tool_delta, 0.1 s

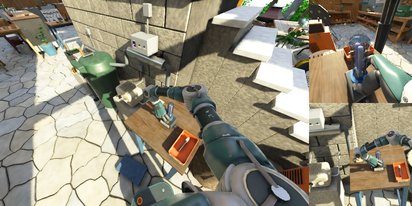R 99 610 412, 57 82 3, 7 -1 -100, 48, tips 17 15 124, 24 78 125, 5 78 125, -10 43 56, -22 41 51. Base. Camera 688, 0 75 66, 100 0 0

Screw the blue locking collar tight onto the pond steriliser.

R500498499478499531485t503553477i497470491m500471489r500500500l500500500 B500500500
